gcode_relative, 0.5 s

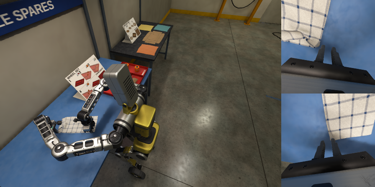R 318 171 48, 0 0 -100, 47 -88 0, 22. L 557 303 49, 1 0 -100, -44 90 0, 22. Base. Camera -219 475 1005, 25 -63 -74, -93 -37 0

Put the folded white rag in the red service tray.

T1 G91 G1 X7.3 Y-12.5 Z7.4 A-0.4 B0.6 C-7.8 S45.0
T2 G91 G1 X-20.2 Y-6.7 Z9.1 A-0.5 B0.1 C7.4 S45.0
